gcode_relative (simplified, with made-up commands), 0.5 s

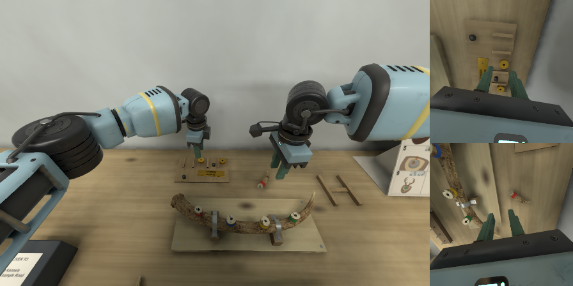R 450 -180 1015, -1 0 -100, 100 8 -1, 30. L 600 60 941, 0 -1 -100, 99 -16 0, 36. Base. Head 0 42. Camera 174 0 1367, 74 0 -67, 0 -100 0

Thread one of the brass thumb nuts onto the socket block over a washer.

T2 G91 G1 X1.7 Y0.9 Z-3.6 A0.0 B0.0 C-0.4 S35.7
